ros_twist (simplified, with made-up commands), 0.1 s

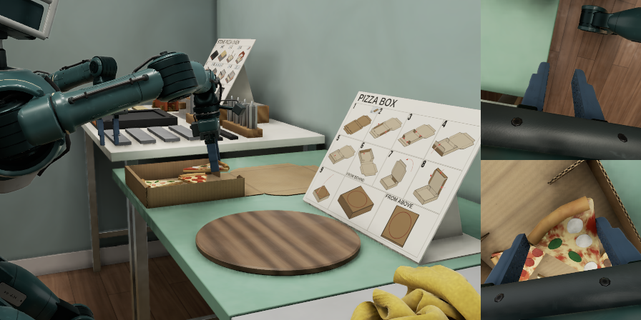R 523 -3 877, 13 -5 -99, -38 -92 0, 80. L 296 257 906, 0 -17 -98, -100 -1 0, 28. Base. Camera 57 -1303 1198, 37 90 -22, 92 -38 0

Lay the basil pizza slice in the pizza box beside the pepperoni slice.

right_twist: {linear: {x: 0.000, y: 0.000, z: -0.110}, angular: {x: 0.00, y: 0.00, z: 0.00}}
right_gripper: {position: 0.078}
left_twist: {linear: {x: 0.000, y: 0.000, z: 0.000}, angular: {x: 0.00, y: 0.00, z: 0.00}}
left_gripper: {position: 0.028}
cmd_vel: {linear: {x: 0.000, y: 0.000}, angular: {z: 0.00}}
